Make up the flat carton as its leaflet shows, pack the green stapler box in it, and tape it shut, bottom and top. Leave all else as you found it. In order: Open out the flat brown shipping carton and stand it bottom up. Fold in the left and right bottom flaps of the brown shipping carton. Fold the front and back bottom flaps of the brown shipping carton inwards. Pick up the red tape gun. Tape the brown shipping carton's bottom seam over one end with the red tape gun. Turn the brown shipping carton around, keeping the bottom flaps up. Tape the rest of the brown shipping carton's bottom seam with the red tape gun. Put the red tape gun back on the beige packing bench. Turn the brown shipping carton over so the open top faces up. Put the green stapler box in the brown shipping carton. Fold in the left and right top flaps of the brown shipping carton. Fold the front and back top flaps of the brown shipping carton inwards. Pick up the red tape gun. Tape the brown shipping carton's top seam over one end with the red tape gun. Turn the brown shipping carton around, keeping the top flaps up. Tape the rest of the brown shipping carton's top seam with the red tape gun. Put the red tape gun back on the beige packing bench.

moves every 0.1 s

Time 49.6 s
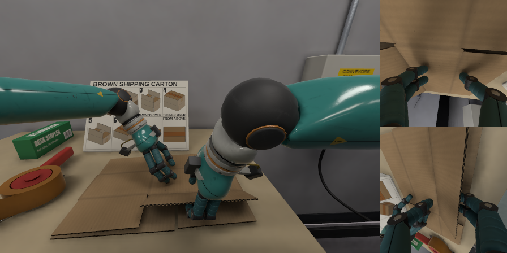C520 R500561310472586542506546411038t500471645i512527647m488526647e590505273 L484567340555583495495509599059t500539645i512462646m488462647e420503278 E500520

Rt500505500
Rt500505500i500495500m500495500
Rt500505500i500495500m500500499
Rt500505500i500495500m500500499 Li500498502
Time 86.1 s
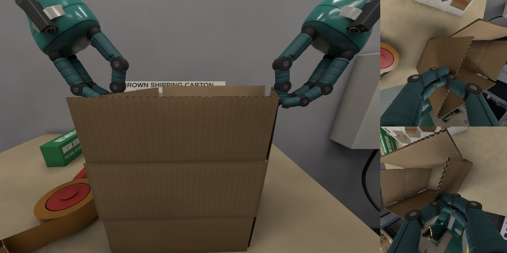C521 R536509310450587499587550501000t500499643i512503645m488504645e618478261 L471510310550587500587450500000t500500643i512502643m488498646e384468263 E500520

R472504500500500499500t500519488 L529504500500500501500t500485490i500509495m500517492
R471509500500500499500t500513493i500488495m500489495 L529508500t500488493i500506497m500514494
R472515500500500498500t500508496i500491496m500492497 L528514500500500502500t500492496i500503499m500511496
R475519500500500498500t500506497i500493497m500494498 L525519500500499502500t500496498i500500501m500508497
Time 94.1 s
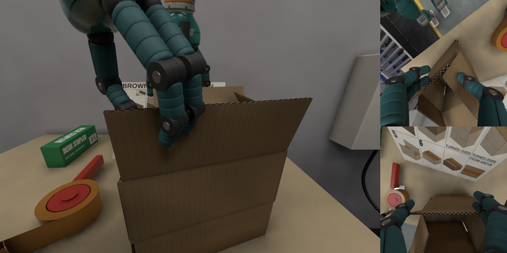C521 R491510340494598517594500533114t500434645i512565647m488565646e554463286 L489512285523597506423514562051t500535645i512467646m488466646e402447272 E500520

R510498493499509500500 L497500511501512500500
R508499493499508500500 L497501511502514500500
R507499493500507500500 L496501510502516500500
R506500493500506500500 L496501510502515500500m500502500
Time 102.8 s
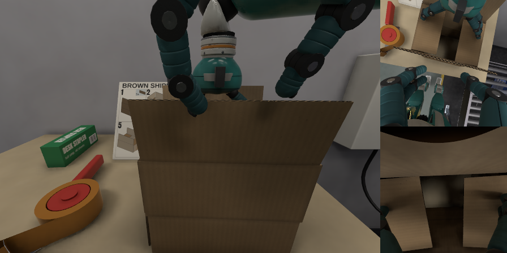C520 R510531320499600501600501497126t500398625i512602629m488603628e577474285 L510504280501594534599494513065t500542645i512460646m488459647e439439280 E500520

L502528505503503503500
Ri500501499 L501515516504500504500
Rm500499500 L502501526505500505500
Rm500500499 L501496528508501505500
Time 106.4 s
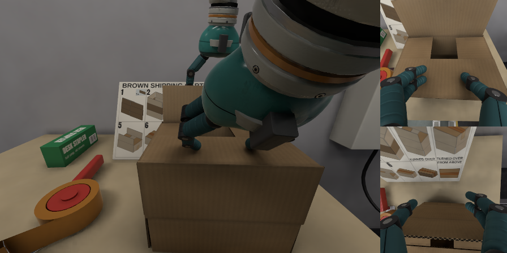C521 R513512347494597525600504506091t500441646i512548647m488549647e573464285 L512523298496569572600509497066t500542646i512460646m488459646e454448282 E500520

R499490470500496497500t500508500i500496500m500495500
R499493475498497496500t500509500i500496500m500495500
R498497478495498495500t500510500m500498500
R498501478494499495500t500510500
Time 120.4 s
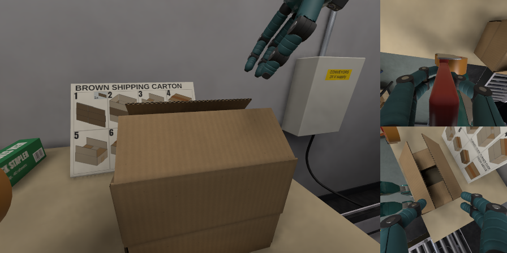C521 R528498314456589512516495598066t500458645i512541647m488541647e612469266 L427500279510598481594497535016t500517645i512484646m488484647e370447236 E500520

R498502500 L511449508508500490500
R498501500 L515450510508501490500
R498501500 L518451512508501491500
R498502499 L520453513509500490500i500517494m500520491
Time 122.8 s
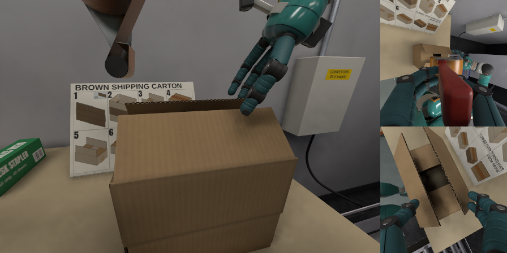C521 R520511311456589511516496599102t500439646i512558647m488558647e609475268 L454450297559575528574435517016t500518646i512484646m488484646e373438236 E500520

R495526498t500489500 L500526497506497487500
R499523499t500493500 L502526498505499487500
R501520500 L504524500503500488500
R501519500t500496499m500499500 L505523502502500489500
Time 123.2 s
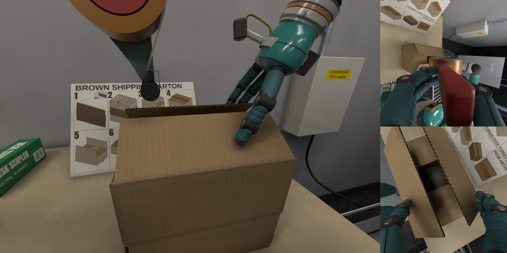C521 R519519311455589511516495599125t500428645i512569647m488572646e609480268 L456461297570563533562423514016t500518646i512484646m488484646e367444225 E500520

R500517500 L505519502502500491500
R501515500t500502500m500496501 L504516501502500493500
R501515499t500503500m500494502 L505514501502500494500
R501516499 L505513501501500494500
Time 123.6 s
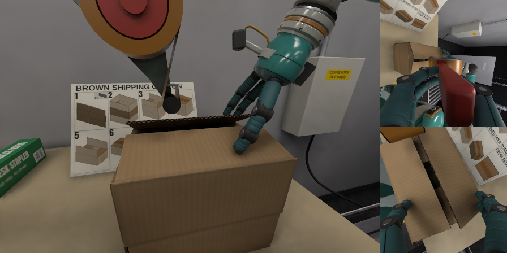C520 R519522312455588512516495599125t500428644i512569647m488572645e610482268 L458468297576555535555417513016t500518646i512484646m488484646e365446222 E500520

R501515499t500503501m500493502 L503508501
hold
Rt500504502m500493503
Rm500492503
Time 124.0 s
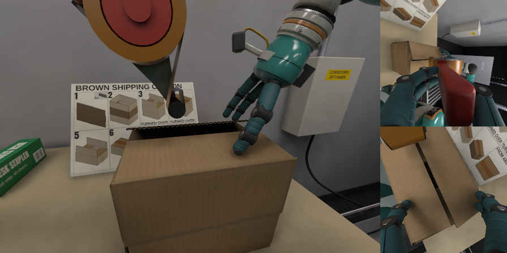C520 R519523312455588512516495599124t500428644i512569647m488571645e609482268 L458470298576554535554416513016t500518646i512484646m488484646e365447222 E500520

L501497501501500498500t500473486i500515495m500518493
Rt500504502
Rt500505502m500491504
R501511498t500507502i500497500m500489503 L500499500
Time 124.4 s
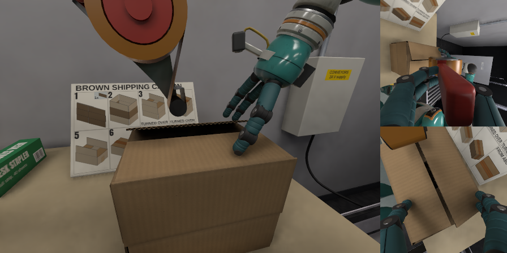C520 R519523312455588512516495599124t500429645i512569647m488571646e609482268 L458470298577554535553416512016t500517646i512484646m488484646e365447222 E500520

R503503497501500499500t500514501i500489500m500484502
R505494497t500513501i500489500m500485501
R506492499502499499500i500489500m500485501
R506496500t500510501i500489500m500486501
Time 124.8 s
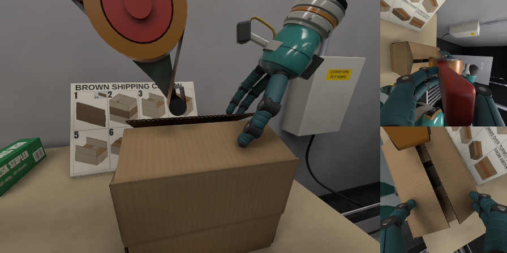C521 R521520311455589513515494599105t500437645i512556647m488562646e611480267 L458470297577554535553416512016t500517646i512484646m488484646e365446221 E500520

R504504500t500508501i500491500m500486501
R502512500t500508500i500496500m500498501
R502517500t500509500i500497500
R502520499t500510500
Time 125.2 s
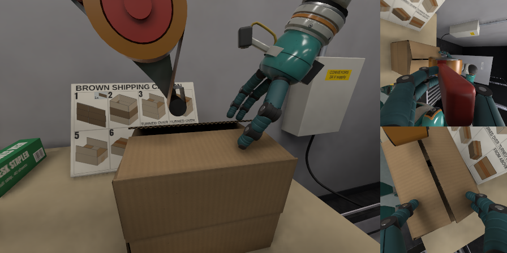C520 R521522311455588514516493598096t500443645i512550647m488562646e611481266 L458470297577553535553416512016t500517646i512484646m488484646e365447221 E500520

R503518499t500502501i500497500m500492501
Rt500512502i500488500m500482502
Rt500523500i500480498m500473501
Rt500529499i500479498m500470501
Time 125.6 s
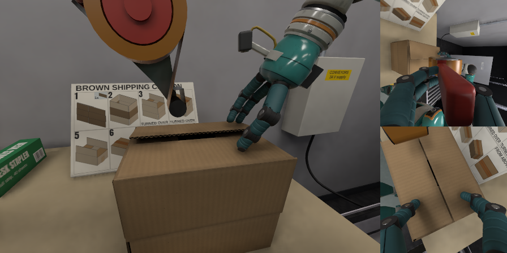C520 R521523311454588513516494599081t500448646i512536646m488556646e612482266 L458470297577554535553416512016t500517646i512484646m488484646e365447221 E500520

Rt500530498i500486498m500469500
Rt500521498i500497500 L501498501
Rt500507499i500507501m500493499 Lt500473485m500517494
R503511501500500498500t500496501i500512502m500501501
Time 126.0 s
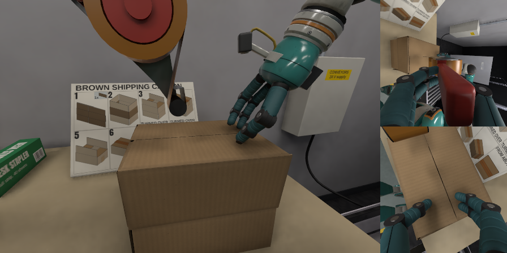C520 R521523311455588513515493599048t500469644i512531646m488536646e612482266 L458470297577554535553416512016t500517645i512484646m488484646e365446221 E500520

Rt500491501i500512501m500506501 L501499501
Rt500488501i500511500m500508501 L511505512500502498500
Rt500487502i500508500m500510501 L524513526501504496500
Rt500488502i500506500m500510501 L527520527501504495500
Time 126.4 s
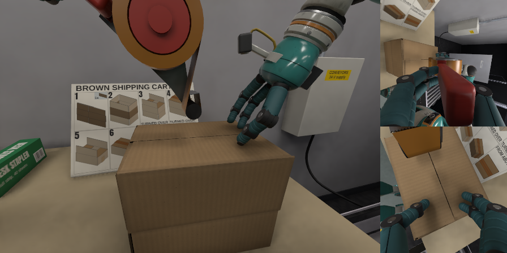C520 R521523311455588513516493599061t500463644i512543647m488538646e611482266 L465474304579551532551415510016t500517645i512484646m488484646e367449229 E500520

Rt500489502i500504500m500509501 L521521517501503496500
Rt500490501m500507501 L513519506501502499500e505504514
Ri500502500 L508516502500501502500
Rm500506500 L505510501499500510500
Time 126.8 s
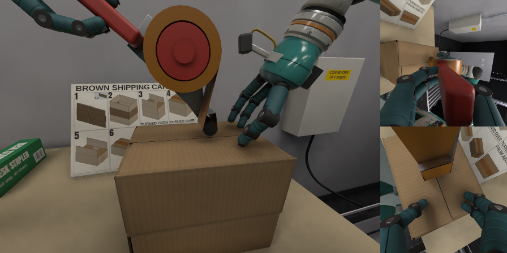C520 R522523311455589513516494599067t500460644i512546647m488542646e611482266 L470482307579553530553416509016t500517645i512484646m488484646e369451238 E500520

Rt500492501 L502507501497500517500
Ri500501500 L497504501497499520500
L491508499497499519500
L490508499498499513500t500476487i500519493m500520492
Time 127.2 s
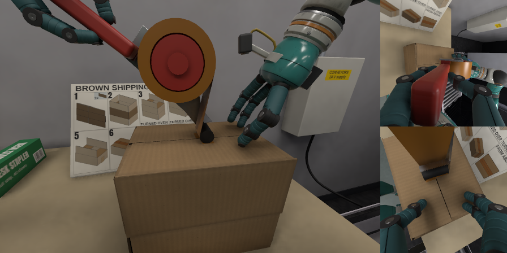C520 R522523311455589512516494599070t500459644i512547647m488545646e611482266 L468485306562573528574433512015t500514643i512481648m488482647e374446244 E500520

L491505500498500508500i500521492m500522491
Rt500493501 L491506500
L491505499i500518493m500519492
L486505498
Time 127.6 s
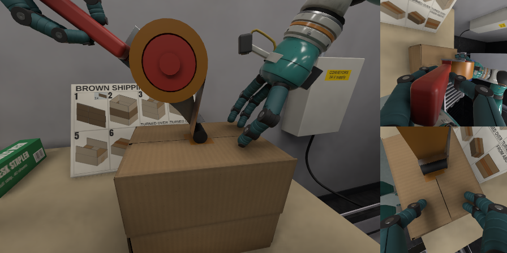C520 R522523311455589512515494599070t500458644i512547647m488545646e611482266 L465485306561574528575435512015t500516643i512483647m488484647e373446242 E500520

L478504496
L471504495
Rt500493501 L469505495
Ri500501500 L468505495
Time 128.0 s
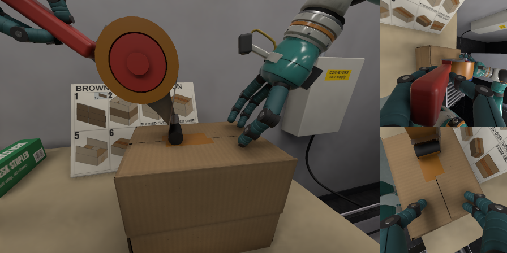C520 R522523311455589512516494599070t500458644i512547647m488545646e611482266 L453485304561574528574434512016t500516643i512483647m488484647e369447234 E500520

L468505495
L472505496
L477505497
L481505497
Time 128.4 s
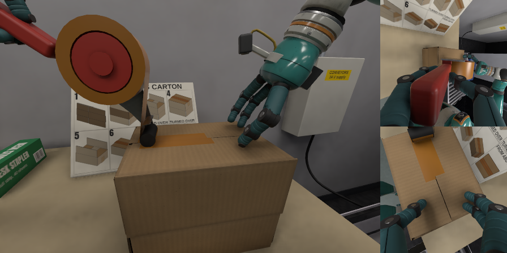C520 R522523311455589512516494599071t500458644i512548647m488545646e611482266 L443485302561574528574434512016t500516643i512483647m488484647e366447225 E500520

L482505497
L482505497
L482505497t500476489i500518492m500519491
L485506498499500504500
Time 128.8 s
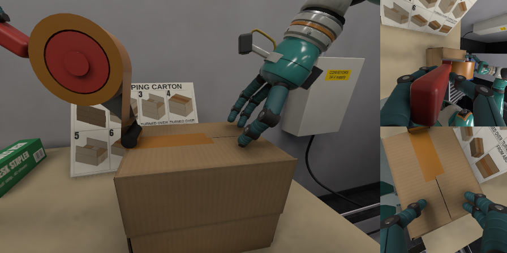C520 R522523311455589512516494599071t500458644i512548647m488545646e611482266 L436485301561574528574434512016t500516643i512483647m488484647e365447220 E500520

L489505498499500501500
L493505499500500496500
L497504500501501491500
L500503500502501485500
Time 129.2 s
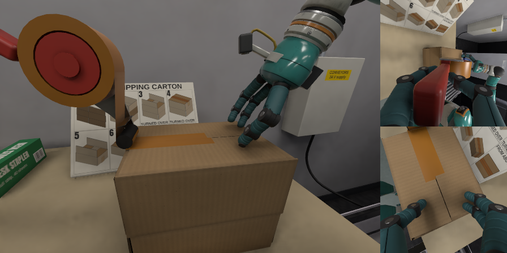C520 R522523311455589512516494599071t500458644i512548647m488545646e611482266 L434487300570566529566425511016t500515643i512482647m488482647e364447216 E500520

L500502500503500480500i500520492m500521491
L494504500503500477500
L488507499503500475500
L481516498504500475500t500475487i500517493m500519492
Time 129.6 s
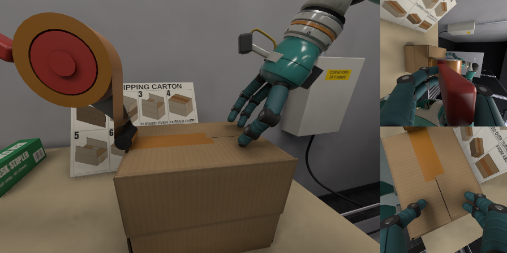C520 R522523311455589512515494599071t500458644i512548647m488545646e611482266 L431488300587538531537408507016t500518645i512485646m488484646e363449212 E500520

L475526497504500475500
L470535497504500476500t500473486i500515494m500517493
L468541497504499476500e498522525
L472545496504499478500
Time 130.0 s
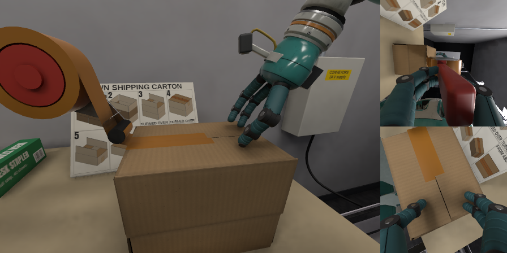C520 R522523311455589512515494599071t500458644i512548647m488545646e611482266 L418504298594505533505400501016t500517645i512484645m488484646e362455217 E500520

L479544497504500480500
L487537498503500486500
L496527500501500493500
L505515501
